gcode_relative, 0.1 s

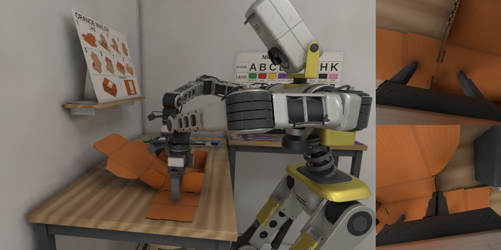R 476 -173 69, 9 -3 -100, -24 -97 0, 3. L 449 51 15, 0 -1 -100, -25 -97 1, 100. Base. Camera 505 743 349, -12 -98 -18, -99 12 1

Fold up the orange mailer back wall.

T1 G91 G1 X-7.8 Y1.8 Z-1.0 A-0.2 B-1.6 C0.3 S0.1
